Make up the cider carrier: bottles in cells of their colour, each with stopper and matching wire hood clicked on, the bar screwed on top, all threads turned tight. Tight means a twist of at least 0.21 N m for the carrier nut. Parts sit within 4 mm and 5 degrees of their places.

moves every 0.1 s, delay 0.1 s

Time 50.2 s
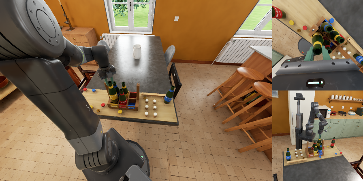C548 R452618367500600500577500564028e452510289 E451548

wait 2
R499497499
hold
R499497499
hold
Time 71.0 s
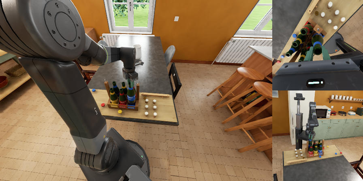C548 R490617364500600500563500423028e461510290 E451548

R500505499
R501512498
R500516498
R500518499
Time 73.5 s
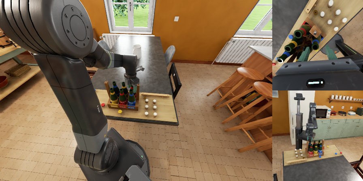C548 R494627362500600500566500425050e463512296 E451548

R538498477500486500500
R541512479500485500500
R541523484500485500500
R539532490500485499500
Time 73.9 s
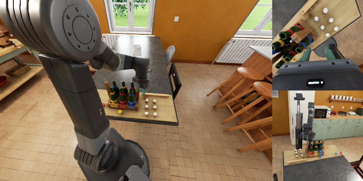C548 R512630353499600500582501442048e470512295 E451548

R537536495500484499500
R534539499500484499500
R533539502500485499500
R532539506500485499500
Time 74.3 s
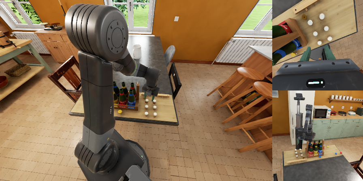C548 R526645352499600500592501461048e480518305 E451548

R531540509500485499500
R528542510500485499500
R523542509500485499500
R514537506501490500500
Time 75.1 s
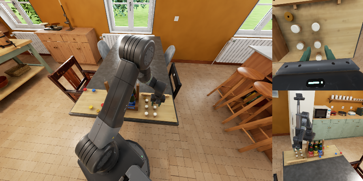C548 R543673357499600500600501490048e500538326 E451548

R499499500
hold
hold
R499499500
R498499501
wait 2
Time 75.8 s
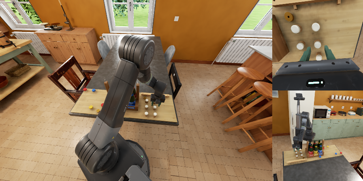C548 R542673357500600500600500490048e500538326 E451548

R500500499
hold
R499505499
R499513500
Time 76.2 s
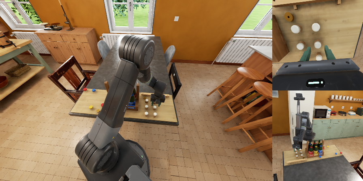C548 R543674357500600500600500490048e501538327 E451548

R499519500
R499519500
R499513499
hold
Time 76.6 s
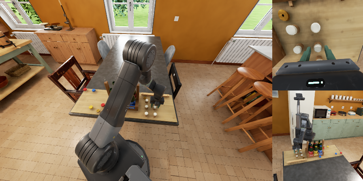C548 R542682357500600500600500490048e503543330 E451548

hold
R500500500500500500466
hold
hold
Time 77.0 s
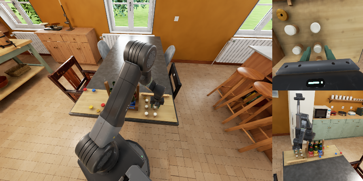C548 R543682357499600500600501490048e504544330 E451548

hold
hold
hold
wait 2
R499483500
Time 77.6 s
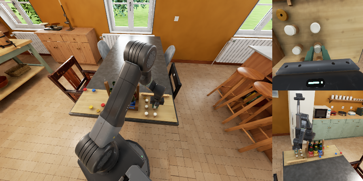C548 R543682357499600500600501490027e504544330 E451548

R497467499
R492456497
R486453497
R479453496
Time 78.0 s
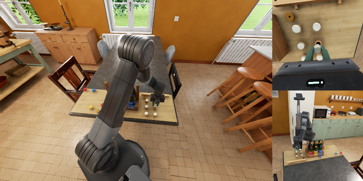C548 R541670357500600500600500490027e498536324 E451548

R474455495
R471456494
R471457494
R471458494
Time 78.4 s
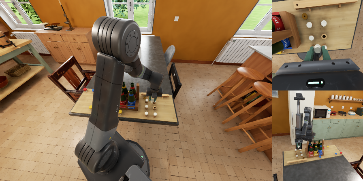C548 R529647355500600500600500490028e482520308 E451548

R469459495
R466462501
R462466507
R459471512
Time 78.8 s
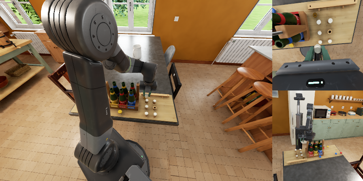C548 R516630354500600500600500490027e470513296 E451548

R457475515
R457480517
R460485516
R470495513
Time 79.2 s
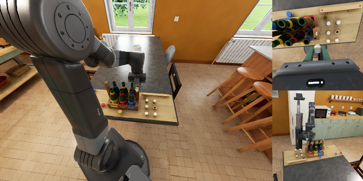C548 R499621360500600500600500490027e464511292 E451548

R481504508
R491505503
hold
hold
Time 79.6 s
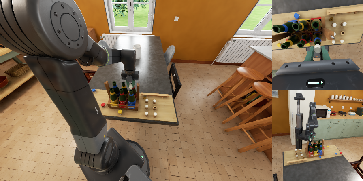C548 R490621364500600500600500490027e462511292 E451548

hold
hold
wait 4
R500509498
R500518498
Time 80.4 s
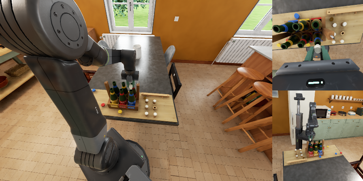C548 R490621364500600500600500490027e462511292 E451548

R500522499
R499521499
R499519499
R499516499
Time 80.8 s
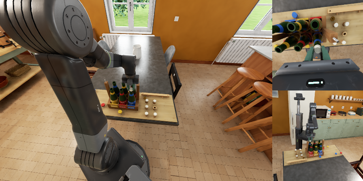C548 R491629364500600500600500490027e463512297 E451548

R500514498
hold
hold
hold
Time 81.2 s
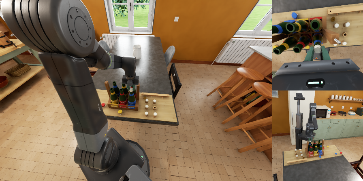C548 R491631365500600501600500490027e463513299 E451548

R500504498
R500497498
R500496498
R499495498
hold
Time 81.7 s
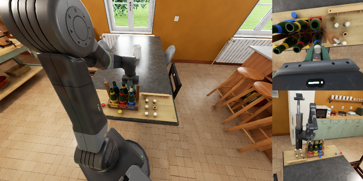C548 R491630364499600500600501490027e463513298 E451548

R499496498
hold
hold
R500499499
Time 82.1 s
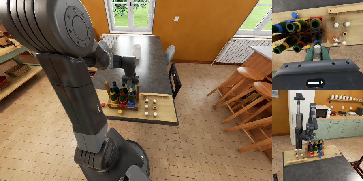C548 R490630364500600501600500490027e463512297 E451548

R500501499499500500521
hold
hold
hold
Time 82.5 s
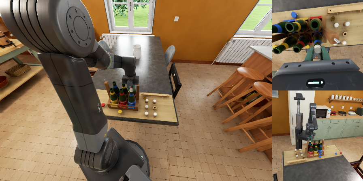C548 R491631364500600500600500490027e463513298 E451548

hold
R499500499
hold
hold
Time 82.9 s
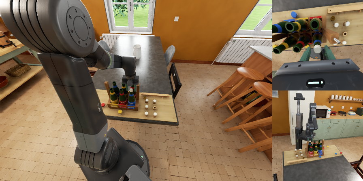C548 R491630364500600500600500490048e463513298 E451548

hold
R501487498
R505475496
R514475489
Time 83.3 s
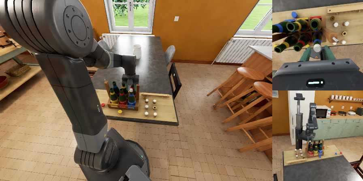C548 R492625363500600500600500490048e463512294 E451548

R524483483
R534496478
R539508476
R540519477
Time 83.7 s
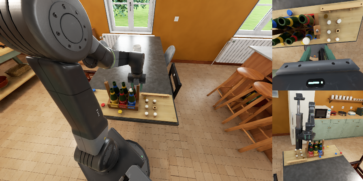C548 R506623355499600500600501490048e466511291 E451548

R539526479500500499500
R536532482
R534536484
R532538486
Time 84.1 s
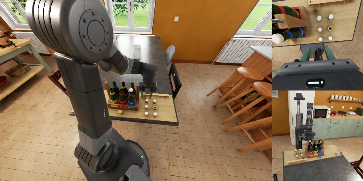C548 R520634348499600500600501490048e473513295 E451548

R531539487
R528541488
R526543490
R523545491
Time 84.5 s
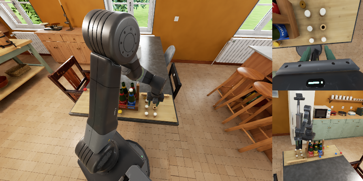C548 R534652342499600500600501490048e486520306 E451548

R519545493
R512538496
R505529497
R501515498
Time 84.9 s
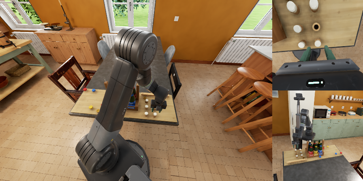C548 R541672340500600500600500490048e501532318 E451548

R499504499
R499499500
hold
hold
hold
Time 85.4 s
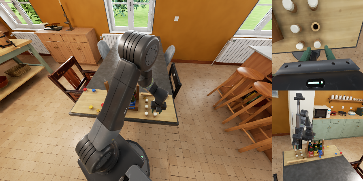C548 R541673340500600500600500490048e502533318 E451548

R498509501
R498518502
R498520501
R499516500
R499509499
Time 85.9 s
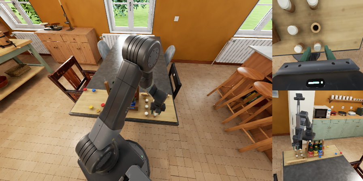C548 R541680340500600500600500490048e505538323 E451548

hold
hold
R499499500500500500466
hold
hold
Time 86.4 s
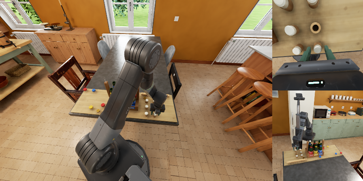C548 R541682340500600500600500490048e506539323 E451548

hold
hold
hold
hold
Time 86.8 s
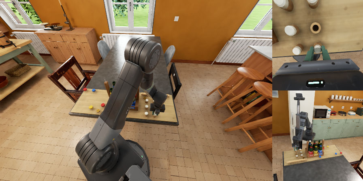C548 R541682340500600500600500490027e506539324 E451548

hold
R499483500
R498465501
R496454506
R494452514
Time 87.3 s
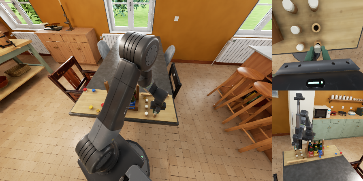C548 R540672341500600500600500490027e502534320 E451548

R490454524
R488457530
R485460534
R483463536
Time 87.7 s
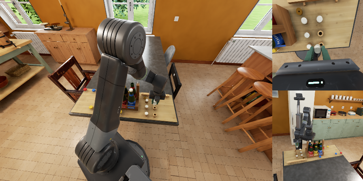C548 R536652352500600500600500490027e491525313 E451548

R482464536
R480464535
R478465534
R476465534
